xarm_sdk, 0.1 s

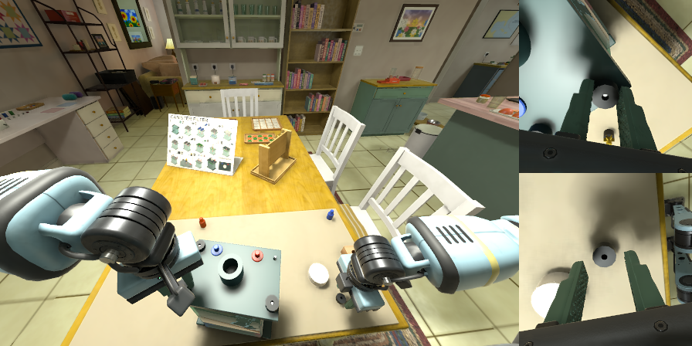R 316 -259 56, 0 0 -100, -100 0 0, 37. L 315 138 226, 0 0 -100, -46 89 0, 24. Base. Camera 172 -8 618, 78 -7 -62, -9 -100 0
right.set_servo_cartesian([315.7, -259.3, 56.1, 179.8, -0.1, -90.0])
right.set_gripper_position(288)
left.set_servo_cartesian([315.2, 137.9, 225.9, -180.0, -0.2, -152.8])
left.set_gripper_position(186)
base.move(0.0, 0.0, 0.0)

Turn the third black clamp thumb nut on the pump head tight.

right.set_servo_cartesian([315.9, -259.3, 56.3, 179.8, -0.1, -90.0])
left.set_servo_cartesian([316.3, 138.8, 225.9, -180.0, -0.2, -179.8])
left.set_gripper_position(149)
base.move(-0.1, -0.1, 0.0)
